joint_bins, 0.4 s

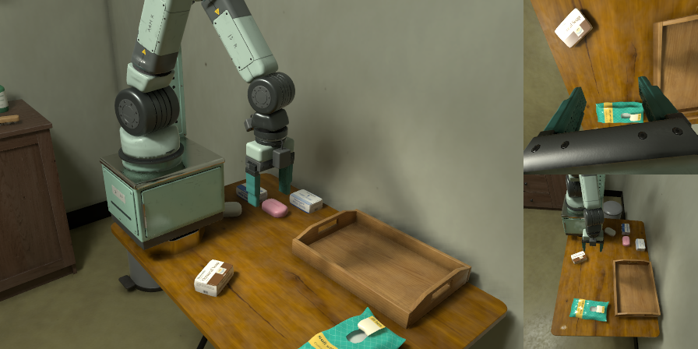R joints -15 16 2 128 -1 35 17, 344 70 255, 0 0 -100, 0 100 0, 77. Camera 1018 -517 731, -69 58 -43, 64 77 1

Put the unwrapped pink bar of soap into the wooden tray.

83 128 135 155 121 101 184 209
